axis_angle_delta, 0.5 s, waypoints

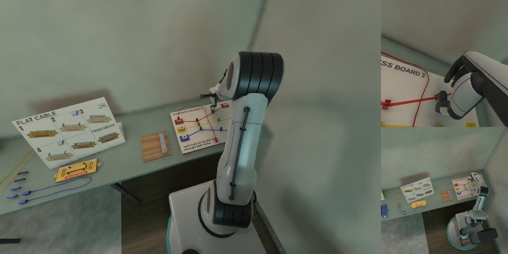R 679 -222 889, 6 -1 -100, 96 -28 6, 14, tips 24 42 154, 24 92 157, 9 61 105, -14 57 94, -31 55 85. Base. Camera 13 134 1580, 59 -18 -78, -29 -96 0

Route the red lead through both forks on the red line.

position: 0.2 -0.7 -1.0; rotation: 0.19 0.98 -0.03 2.9; gripper: 1.4; thumb: 0.0 0.0 0.0; index: 0.0 0.0 0.0; middle: 0.0 0.0 0.0; ring: 0.0 0.0 0.0; little: 0.0 0.1 -0.1
base: 0.0 0.0 0.0
